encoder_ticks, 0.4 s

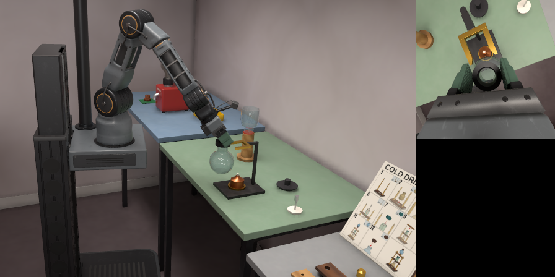R joints 37 13 126 -112 -23 -97, 457 -210 996, 61 0 -80, 0 -100 0, 55. Torso joints 518. Base. Camera 76 -1723 1578, 19 92 -35, 98 -19 5
2463,2199,3486,778,1790,940,55,518,0,0,2048

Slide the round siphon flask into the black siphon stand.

2441,2218,3454,752,1798,987,41,518,0,0,2048
